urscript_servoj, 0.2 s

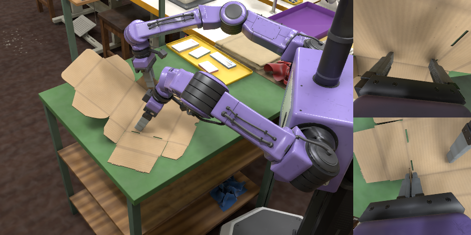R joints 107 19 51 50 -15 -109 58, 609 -219 52, -24 1 -97, 4 100 0, 7. L joints 117 -4 50 82 -69 -58 98, 579 -55 20, 47 -2 -88, 3 100 0, 94. Torso joints 595. Base. Camera 226 894 884, 18 -74 -65, -96 -26 3
servoj([1.8627, 0.3319, 0.8927, 0.8734, -0.2674, -1.8963, 1.0143]) # right
rq_move(237) # right
servoj([2.0349, -0.0659, 0.8773, 1.4274, -1.2120, -1.0120, 1.7119]) # left
rq_move(0) # left
set_torso([0.595])
set_base([0.000, 0.000, 0.0000])

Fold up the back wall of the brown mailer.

servoj([1.8512, 0.3183, 0.8948, 0.8437, -0.2467, -1.9253, 1.0124]) # right
rq_move(255) # right
servoj([2.0095, -0.0707, 0.8678, 1.4133, -1.2206, -0.9952, 1.7055]) # left
set_torso([0.594])
set_base([0.000, 0.000, 0.0002])
